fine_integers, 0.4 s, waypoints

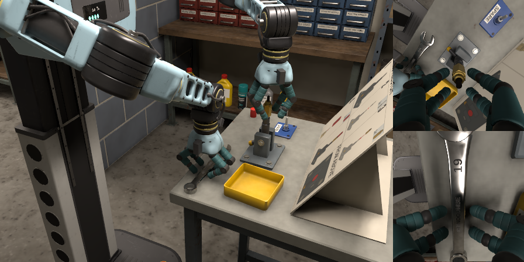R 366 12 -5, 0 0 -100, 100 -3 0, 29, tips 19 -22 109, 19 23 109, -19 23 109, -19 -23 109. L 487 134 145, 0 0 -100, 79 61 0, 27, tips 19 21 131, 19 -22 132, -19 -21 131, -19 21 131. Base. Camera 682 -688 575, -38 77 -51, 90 43 -1
36618,1198,-544,-22558,-21845,-43,2908,1858,-2250,10863,1857,2278,10922,-1857,2251,10923,-1857,-2261,10876,48705,13441,14489,13805,28194,18,2729,1894,2145,13069,1857,-2204,13161,-1857,-2130,13066,-1857,2113,13088,0,0,0

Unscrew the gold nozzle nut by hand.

36621,1229,-543,-22558,-21844,-41,2946,1858,-2334,10855,1857,2339,10889,-1857,2304,10866,-1857,-2253,10886,46888,13164,14459,26080,17473,-31,2749,1895,2137,13071,1857,-2213,13156,-1857,-2093,13057,-1857,2162,13073,5,-9,0
